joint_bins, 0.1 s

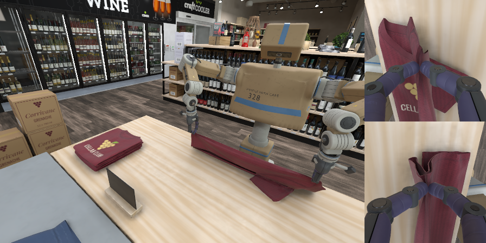R joints 112 35 -131 102 -67 25 -29, 328 -316 945, -28 0 -96, -96 0 28, 0, tips 0 -4 146, 0 11 146. L joints 111 34 -130 102 -67 25 -28, 330 306 945, -27 1 -96, 96 -1 -27, 0, tips 0 2 145, 0 -15 146. Torso joints 549. Base. Camera 1120 186 1469, -72 -54 -44, -61 79 3

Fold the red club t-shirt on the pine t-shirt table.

120 128 136 119 123 125 122 0 128 128 128 128 128 128 125 126 127 121 130 127 125 0 128 128 128 128 128 128 128 128 128 128
